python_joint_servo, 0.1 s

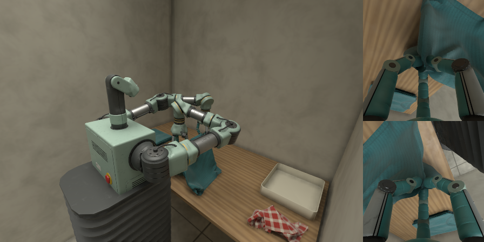R joints 94 15 -73 121 -125 130 120, 354 -19 1045, 0 0 -100, -51 86 0, 3, tips 0 -11 144, 7 4 143, -8 5 143. L joints 104 1 -96 57 -113 113 -101, 585 -18 1044, 0 0 -100, -49 -87 0, 5, tips 0 12 144, 7 -4 144, -9 -6 144. Torso joints 356. Base. Camera -254 -624 1531, 67 65 -36, 70 -71 2
right.servo_j([1.641, 0.263, -1.281, 2.103, -2.177, 2.262, 2.092])
right.gripper.move(0.003)
right.move_thumb(0.000, -0.011, 0.144)
right.move_index(0.007, 0.004, 0.143)
right.move_middle(-0.008, 0.005, 0.143)
left.servo_j([1.808, 0.019, -1.675, 0.991, -1.972, 1.973, -1.769])
left.gripper.move(0.005)
left.move_thumb(0.000, 0.012, 0.144)
left.move_index(0.007, -0.004, 0.144)
left.move_middle(-0.009, -0.006, 0.144)
torso.move(0.356)
base.move(0.000, 0.000, 0.000)

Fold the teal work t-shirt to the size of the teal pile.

right.servo_j([1.714, 0.241, -1.243, 2.067, -2.126, 2.281, 2.039])
right.gripper.move(0.015)
right.move_thumb(0.000, 0.009, 0.131)
right.move_index(-0.017, -0.010, 0.123)
right.move_middle(0.016, -0.010, 0.123)
left.servo_j([1.875, 0.063, -1.681, 1.030, -1.962, 2.019, -1.750])
left.gripper.move(0.018)
left.move_thumb(0.000, -0.009, 0.131)
left.move_index(-0.019, 0.011, 0.121)
left.move_middle(0.017, 0.010, 0.122)
